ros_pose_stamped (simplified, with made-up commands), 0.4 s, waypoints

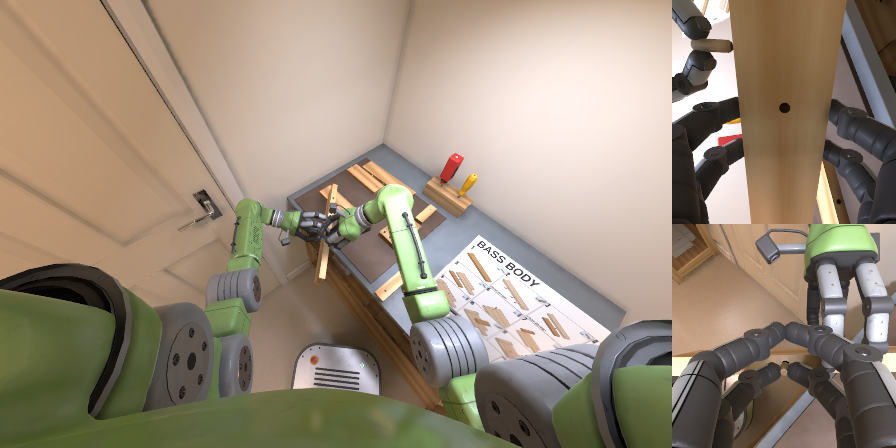R 447 71 195, -1 66 -75, 100 0 -1, 0, tips 19 -5 146, 18 8 146, -18 10 147, -18 -10 147. L 508 86 126, 0 -95 -32, 0 32 -95, 56, tips 19 36 146, 18 -36 146, -18 -36 146, -18 36 146. Base. Camera 104 8 794, 55 5 -83, 10 -100 0
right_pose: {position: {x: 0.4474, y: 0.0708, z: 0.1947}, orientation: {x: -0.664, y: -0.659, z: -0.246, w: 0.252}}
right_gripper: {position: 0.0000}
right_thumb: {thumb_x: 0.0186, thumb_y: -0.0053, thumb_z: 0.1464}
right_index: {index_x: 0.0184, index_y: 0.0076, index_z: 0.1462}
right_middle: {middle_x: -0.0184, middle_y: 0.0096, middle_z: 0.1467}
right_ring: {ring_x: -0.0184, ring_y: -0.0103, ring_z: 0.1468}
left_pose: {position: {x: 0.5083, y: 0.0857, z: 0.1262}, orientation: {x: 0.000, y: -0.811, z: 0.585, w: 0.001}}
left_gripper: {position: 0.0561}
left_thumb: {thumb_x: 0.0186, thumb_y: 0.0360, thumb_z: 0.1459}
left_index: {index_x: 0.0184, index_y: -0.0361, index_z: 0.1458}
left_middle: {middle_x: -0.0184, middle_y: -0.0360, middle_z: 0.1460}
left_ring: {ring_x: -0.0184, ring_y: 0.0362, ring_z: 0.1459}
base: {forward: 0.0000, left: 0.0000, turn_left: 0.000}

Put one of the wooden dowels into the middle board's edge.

right_pose: {position: {x: 0.4481, y: 0.0737, z: 0.1873}, orientation: {x: -0.664, y: -0.659, z: -0.247, w: 0.252}}
right_thumb: {thumb_x: 0.0186, thumb_y: -0.0026, thumb_z: 0.1450}
right_index: {index_x: 0.0184, index_y: 0.0047, index_z: 0.1444}
right_middle: {middle_x: -0.0184, middle_y: 0.0028, middle_z: 0.1442}
right_ring: {ring_x: -0.0184, ring_y: -0.0038, ring_z: 0.1440}
left_pose: {position: {x: 0.5084, y: 0.0859, z: 0.1266}, orientation: {x: -0.001, y: -0.811, z: 0.585, w: 0.000}}
left_gripper: {position: 0.0412}
left_thumb: {thumb_x: 0.0185, thumb_y: 0.0037, thumb_z: 0.1352}
left_index: {index_x: 0.0184, index_y: 0.0103, index_z: 0.1272}
left_middle: {middle_x: -0.0184, middle_y: 0.0091, middle_z: 0.1289}
left_ring: {ring_x: -0.0184, ring_y: -0.0097, ring_z: 0.1261}
base: {forward: -0.0001, left: -0.0002, turn_left: 0.000}
